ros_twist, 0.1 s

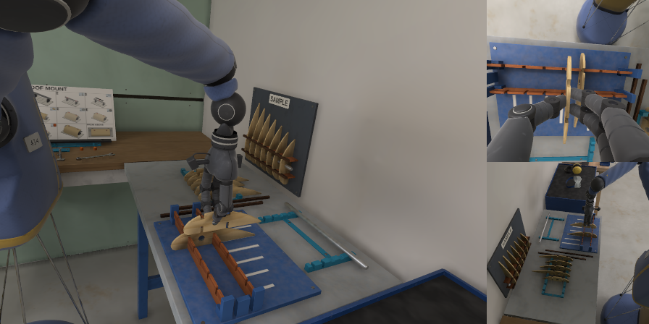R 609 -306 134, -1 6 -100, -17 98 6, 0, tips 0 -11 176, 15 11 178, -15 11 177. Base. Camera 439 -945 497, 32 89 -32, 95 -30 11

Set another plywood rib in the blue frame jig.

twist: {linear: {x: -0.017, y: -0.150, z: -0.035}, angular: {x: 0.00, y: 0.03, z: -0.04}}
gripper: {position: 0.001}
thumb: {thumb_x: 0.000, thumb_y: 0.000, thumb_z: 0.000}
index: {index_x: 0.000, index_y: 0.000, index_z: 0.000}
middle: {middle_x: 0.000, middle_y: 0.000, middle_z: 0.000}
cmd_vel: {linear: {x: 0.000, y: 0.000}, angular: {z: 0.00}}
